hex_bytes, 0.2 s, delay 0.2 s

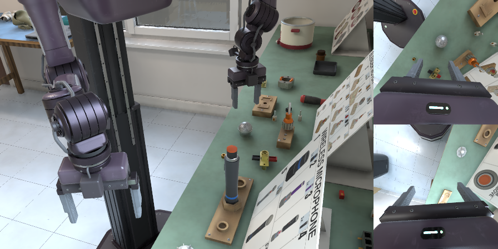R -181 480 481, 0 100 0, 100 0 5, 110. L 159 557 1026, 0 100 0, 95 0 30, 65. Base. Camera 1491, -3 52 85, 100 6 0

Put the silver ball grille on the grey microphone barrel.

7FE8048018008008000008688499A3800800800615800800800
